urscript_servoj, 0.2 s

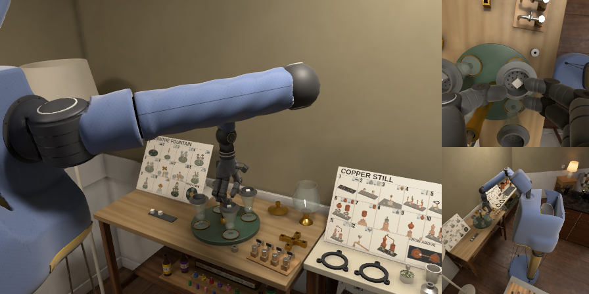R joints 100 56 -118 112 -70 -2 -24, 672 -388 185, 0 0 -100, -98 22 0, 24, tips 0 -24 159, 15 22 160, -15 22 160. Torso joints 905. Base. Camera -539 -864 891, 87 36 -35, 36 -93 -6
servoj([1.7536, 0.9860, -2.0622, 1.9477, -1.2213, -0.0295, -0.4197])
rq_move(216)
set_thumb([0.000, -0.024, 0.159])
set_index([0.015, 0.022, 0.160])
set_middle([-0.015, 0.022, 0.160])
set_torso([0.905])
set_base([0.000, 0.000, 0.0000])

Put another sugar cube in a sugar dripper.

servoj([1.7608, 0.9876, -2.0576, 1.9500, -1.2313, -0.0215, -0.4180])
rq_move(215)
